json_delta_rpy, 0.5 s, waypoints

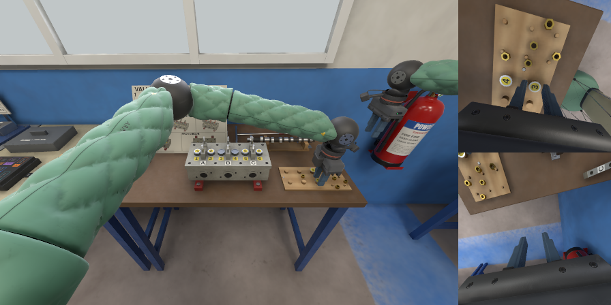R 733 -563 152, 0 0 -100, 100 -1 0, 31. L 596 -340 33, 0 0 -100, -100 0 0, 31. Base. Head 0 39. Camera 148 -8 532, 77 0 -64, 0 -100 -1

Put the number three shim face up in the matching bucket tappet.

{"right": {"position": {"x": 0.0, "y": -0.1, "z": -0.1}, "rotation": {"roll": 0.2, "pitch": 0.4, "yaw": 0.4}}, "left": {"position": {"x": 0.2, "y": -0.1, "z": 0.2}, "rotation": {"roll": -0.1, "pitch": -0.1, "yaw": -0.3}, "grip": 0.00}}
